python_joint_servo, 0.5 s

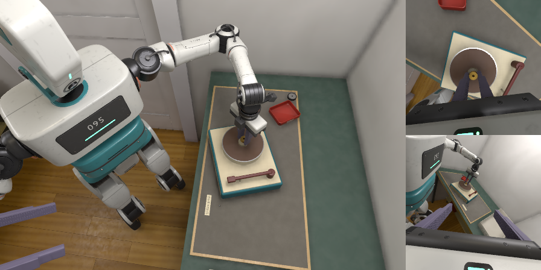R joints 29 58 25 126 -55 92 -40, 326 -211 410, 25 85 -46, 92 -7 38, 128. L joints 58 77 -54 116 -93 97 119, 380 381 140, 0 0 -100, 99 -12 0, 25. Torso joints 370. Base. Camera 642 -14 963, -40 31 -86, 68 73 -6
right.servo_j([0.499, 1.016, 0.432, 2.196, -0.952, 1.614, -0.706])
right.gripper.move(0.128)
left.servo_j([1.019, 1.351, -0.939, 2.017, -1.631, 1.701, 2.080])
left.gripper.move(0.025)
torso.move(0.370)
base.move(0.000, 0.000, 0.000)

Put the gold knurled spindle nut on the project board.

left.servo_j([1.047, 1.347, -0.920, 2.003, -1.611, 1.742, 2.061])
left.gripper.move(0.000)
